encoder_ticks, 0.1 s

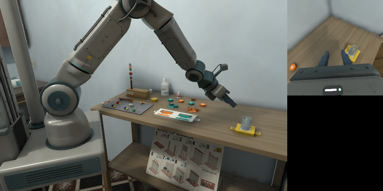R joints 3 38 7 105 -133 14 -42, 727 3 104, 73 -9 -68, -12 -99 0, 40. Torso joints 481. Base. Camera 176 -659 432, 23 91 -34, 97 -26 -5
2078,2476,2125,3241,529,2203,1565,40,481,0,0,2048

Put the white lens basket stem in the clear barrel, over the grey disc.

2044,2461,2126,3244,525,2142,1525,40,481,0,0,2048
